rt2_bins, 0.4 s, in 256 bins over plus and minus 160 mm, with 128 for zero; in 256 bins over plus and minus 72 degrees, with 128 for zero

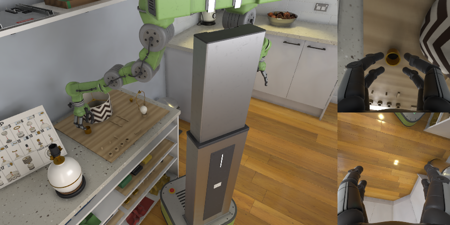R 233 -542 939, 0 0 -100, 71 71 0, 126, tips 18 -74 147, 18 74 147, -18 74 147, -18 -74 147. L 436 555 829, 0 0 -100, 64 -77 0, 42, tips 18 29 147, 18 -29 147, -18 -29 147, -18 29 147. Base. Camera -762 536 1734, 72 -32 -61, -42 -90 -3

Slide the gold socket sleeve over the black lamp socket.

0 128 128 128 128 128 128 0 128 128 128 128 128 128 128 128 128 128 128 128 127 129 124 128 128 128 171 128 128 128 128 128 128 128 128 128 128 128 128 128 128 128
